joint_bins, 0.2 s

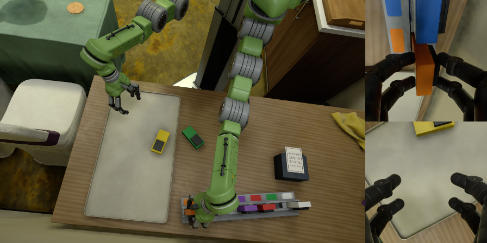R joints -21 51 46 14 74 -139 61, 606 103 181, -12 33 -94, 94 35 0, 62, tips 19 -39 146, 18 39 146, -18 39 146, -18 -39 146. L joints 38 72 -10 47 46 -117 -120, 639 599 117, 25 5 -97, 52 84 17, 24, tips 19 20 146, 18 -20 146, -18 -19 146, -18 20 145. Torso joints 634. Base. Camera 731 505 981, -30 -24 -92, -80 60 10

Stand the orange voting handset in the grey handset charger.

128 128 128 128 128 128 128 125 128 128 128 128 128 128 128 128 128 128 128 128 128 127 128 127 126 131 126 18 128 128 128 128 128 128 128 128 128 128 128 128 128 128 128 128
